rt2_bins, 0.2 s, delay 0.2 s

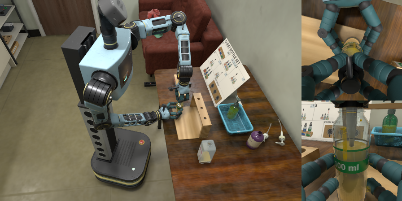R 399 120 53, 80 60 -4, 60 -80 0, 35, tips 19 -26 130, 19 26 131, -19 26 131, -19 -26 131. L 404 124 144, 0 -1 -100, -53 85 -1, 3, tips 20 8 130, 19 -11 130, -19 -10 130, -19 10 130. Base. Camera 426 -781 1132, -15 64 -75, 97 23 0

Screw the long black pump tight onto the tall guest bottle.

0 128 128 128 128 128 128 211 128 130 127 128 126 126 128 126 126 128 130 126 128 128 128 128 128 128 205 128 141 131 128 113 132 128 113 132 128 143 132 128 128 128
